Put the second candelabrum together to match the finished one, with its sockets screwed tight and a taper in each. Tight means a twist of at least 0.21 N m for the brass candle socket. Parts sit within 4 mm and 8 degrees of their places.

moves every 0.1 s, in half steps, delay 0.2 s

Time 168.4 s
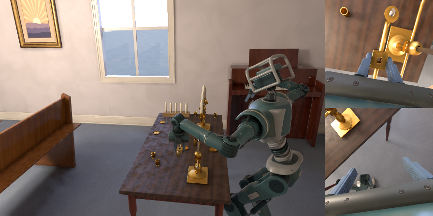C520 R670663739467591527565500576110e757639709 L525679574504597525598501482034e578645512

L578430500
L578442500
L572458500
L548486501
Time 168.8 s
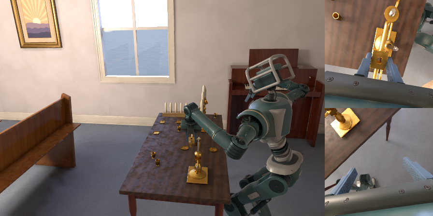C520 R670663739467591527565500576110e757639709 L544663574504597525598501482034e583645509

L521510499
L506512500
hold
hold
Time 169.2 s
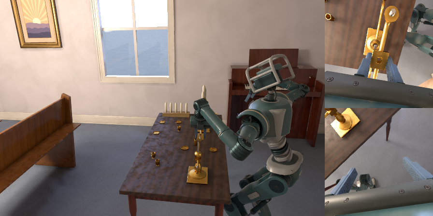C520 R670663739467591527565500576110e757639709 L550663574504597525598500482034e587645506

L498500507500498500500
L496502515
L490506524
L488510528
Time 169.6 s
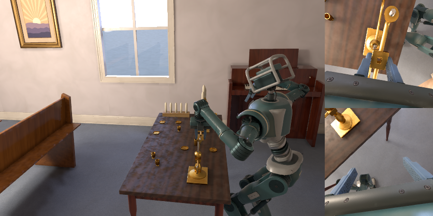C520 R670663739467591527565500576110e757639709 L550664575504597525599500483034e586645507

L491512522500498500500
L497510511
L500504503
L500500500
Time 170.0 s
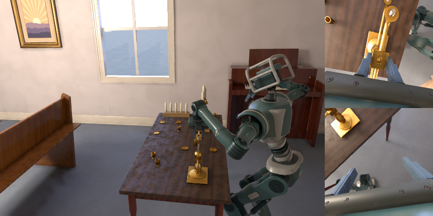C520 R670663739467591527565500576110e757639709 L548667580504597525599500484034e583644509

hold
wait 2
L499498499
L499500499
L500502500
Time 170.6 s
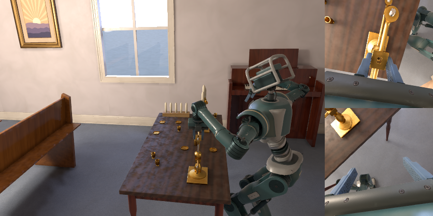C520 R670663739467591527565500576110e757639709 L548667580504597525599500484034e583644509

L501504499501502501500
L501508499
L500508500
L500508500
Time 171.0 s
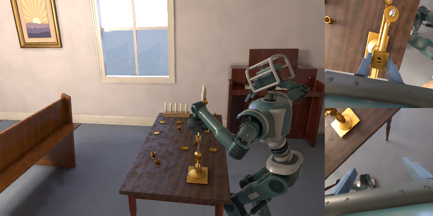C520 R670663739467591527565500576110e757639709 L548669580504597526599501483034e584644508

L500508500
L500508500
L500506500
L500502500
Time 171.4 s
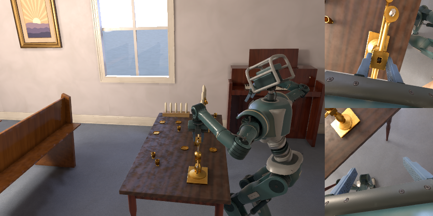C520 R670663739467591527565500576110e757639709 L548672580504597525598501483034e585644508

hold
hold
L500508500
L500522500
L500542500e511504495
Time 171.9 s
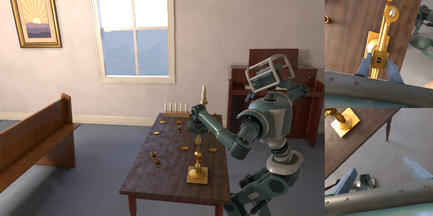C520 R670663739467591527565500576110e757639709 L548673580504597525598501483034e585644507

L503554500500498500500
L503550500
L503540500
L501528501
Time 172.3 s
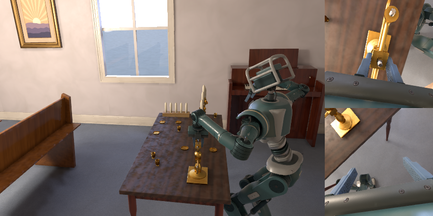C520 R670663739467591527565500576110e757639709 L548682580504597525599501484034e589644506

L501516501
hold
L500504500
hold
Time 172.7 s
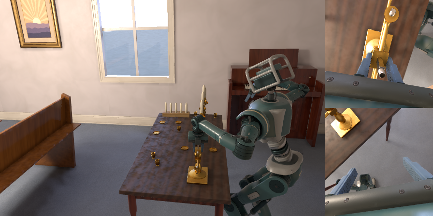C520 R670663739467591527565501576110e757639709 L548687580503597526599501484034e589643506

hold
L500498500
hold
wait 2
L500502500500500500517
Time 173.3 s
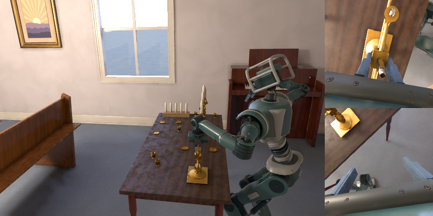C520 R670663739467591527565500576110e757639709 L548687580504597525599501484034e589643506

L501504501
hold
L501502499
hold
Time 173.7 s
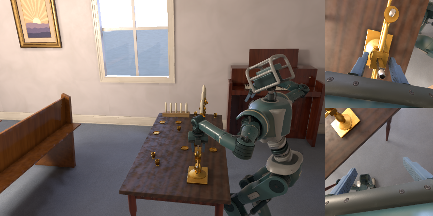C520 R670663739467591527565500576110e757639709 L548688580504597525599501484051e589643506

L500502500
L500496500
L500480500
L500458503
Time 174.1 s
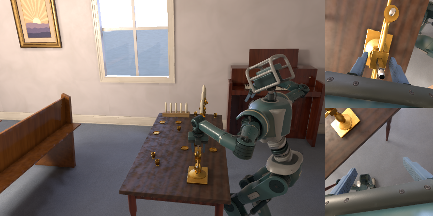C520 R670663739467591527565500576110e757639709 L548688580504597525599501484051e589643506

L500432506
L503412517501498499500
L508406534501496499500
L513416554500496500500
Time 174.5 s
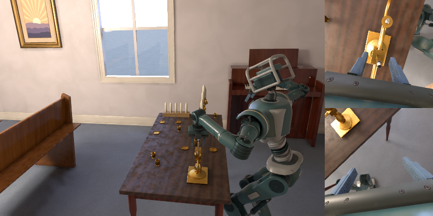C520 R670663739467591527565500576110e757639709 L549671583504596526599500485051e585644508

L519440577500494500500
L524464594501492499500
L530484602504492499500
L535496602504490499500e428504584
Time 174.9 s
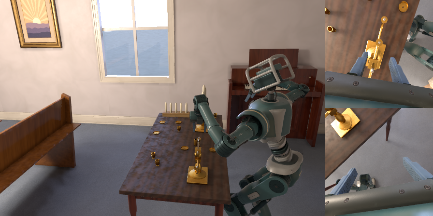C520 R670663739467591527565500576110e757639709 L552660597503596527599500489051e566646521

L542502601504488499500e436500584
L548504598506486500500e445494590
L554506593506484500500
L558508589507482502500
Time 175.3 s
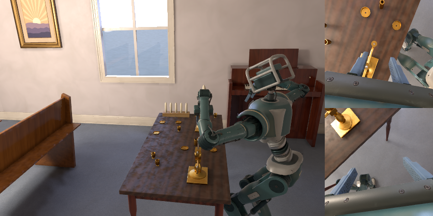C520 R670663739467591527565500576110e757639709 L563660622500595530600500499051e552646540

L562510587508480500500
L564512586508480500500
L565512584507480502500
L565516584507478502500
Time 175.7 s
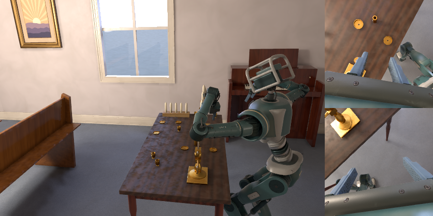C520 R670663739467591527565500576110e757639709 L575662639496594534599500512051e544644563

L562526582510474502500
L555538574511472503500e508486601
L547556563511468503500
L535570547511466503500
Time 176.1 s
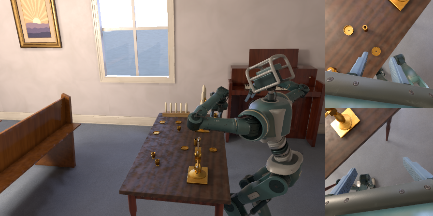C520 R670663739467591527565500576110e757639709 L590669659485591539594501534051e544640588

L518578530511468503500
L505574514510472504500
L501556504507480504500
L500534500504488501500
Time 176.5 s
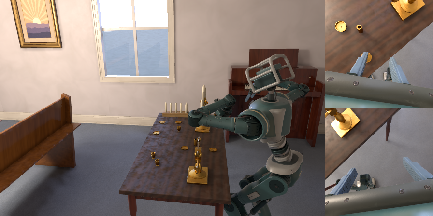C520 R670663739467591527565500576110e757639709 L594685665474588541584500554051e546646601

L499516499
L499504499500498500500
hold
hold
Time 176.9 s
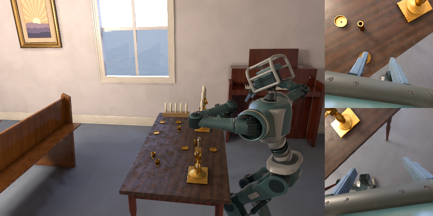C520 R670663739467591527565500576110e757639709 L594688665472587541582500557051e547649602

B500499501
B502496506
B504491514
B506485522
B509480530
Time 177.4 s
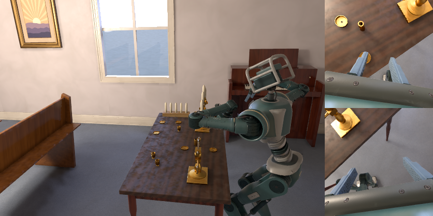C520 R668663741467591526563500578110e755639713 L593688665471587540581500559051e547648602

B511476537
B513472542
B514469546
B515467550
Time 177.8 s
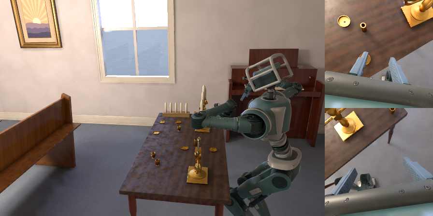C520 R659663750465591523556500583110e747639733 L591688667468587537575500566051e552648600

B515465552
B516465553
B516466553
B516467551
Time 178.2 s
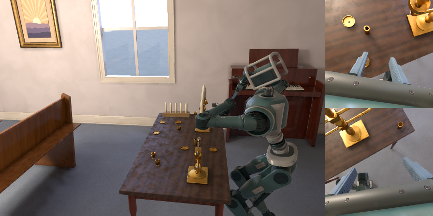C520 R642663763461591517542500591110e731639760 L588688671462587532564500577051e560649598

B514468547
B513471543
B511475538
B509480532
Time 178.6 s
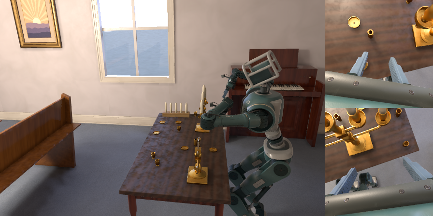C520 R623663773459591511528501596110e712639783 L583688674458587526552500586051e567649598

B507484524
B505489516
B502495508
hold
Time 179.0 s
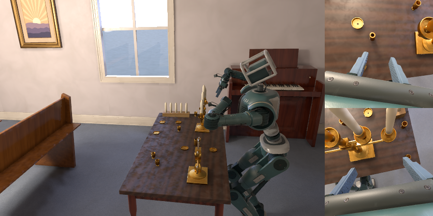C520 R611663778458591508519501598110e701639794 L581688675456587522544500590051e570649598

hold
hold
hold
hold
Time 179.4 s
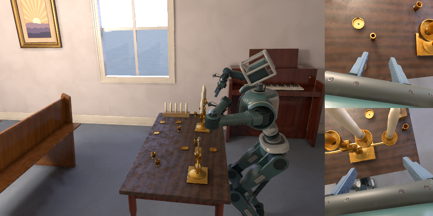C520 R610663778458591507518501598110e700639794 L581688675455587521543500590051e570648597

L492508500500500500492
L480520503
L463536505
L448548509
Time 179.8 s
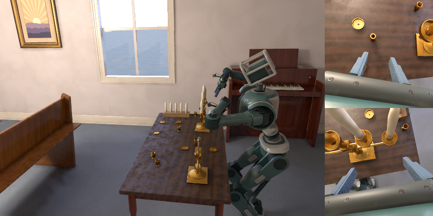C520 R610663778458591507518500598110e700639794 L578690675455587521543500590043e571650596

L438558510
L433564512
L438562510501500501500
L442554509
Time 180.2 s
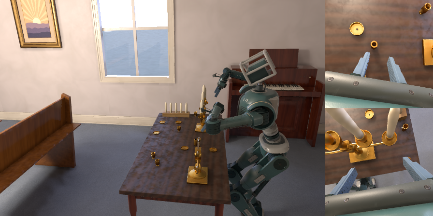C520 R610663778458591507518500598110e700639794 L564704678455587521543500590043e572657593

L456538506
L475524502
L489510503
hold
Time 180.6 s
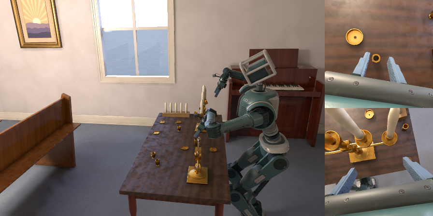C520 R610663778458591507518500598110e700639794 L556712679455587521543500590043e573661593

hold
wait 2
L500514497500498500500
L500530497e501508499
L499540496
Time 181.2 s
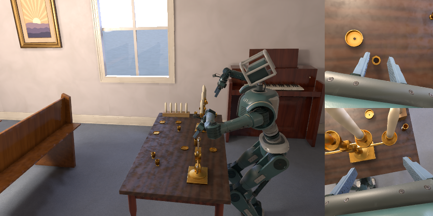C520 R610663778458591507518501598110e700639794 L555713679455587521542500591043e573662593

L500542497
L500540497
L500530500
L500516500
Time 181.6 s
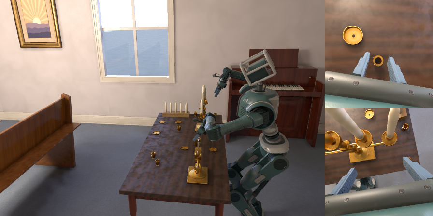C520 R610663778458591507518500598110e700639794 L555721678455587521542500591043e574666593

hold
L500500500
hold
L500500500500500500460
L500500500500500500460
L500500500500500500460
hold
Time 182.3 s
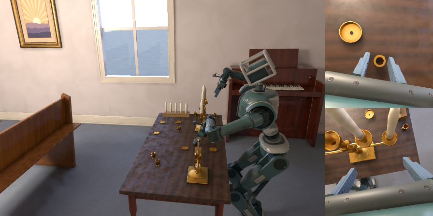C520 R610663778458591507518500598110e700639794 L555724678455587521542500591043e574667593

hold
L500500500500500500461
hold
hold
hold
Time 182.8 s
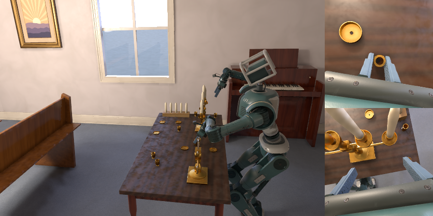C520 R610663778458591507518500598110e700639794 L555724678455587521542500591024e574667593

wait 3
L500498500
L500486497
L502468490
L503450466
L507436444
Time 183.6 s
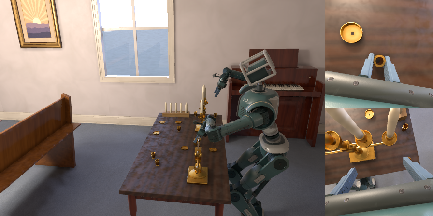C520 R610663778458591507518501598110e700639794 L555721677455587521542500591024e574666592

L508426431
L508422425e527446427
L508422425
L508422425
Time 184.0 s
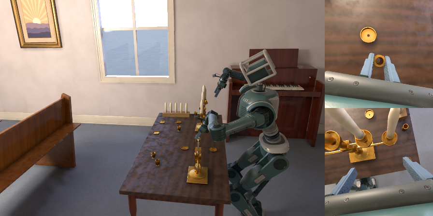C520 R610663778458591507518501598110e700639794 L557706663455586521542500591024e578656577

L510422424
L510422424
L507422424
L505424422
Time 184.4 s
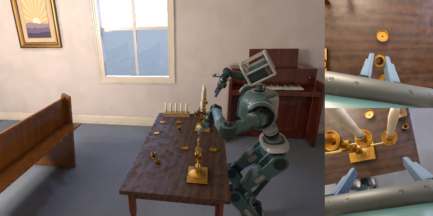C520 R610663778458591507518501598110e700639794 L559688646454586521542500591024e589648560

L503430417
L499436412
L494442408
L490450404
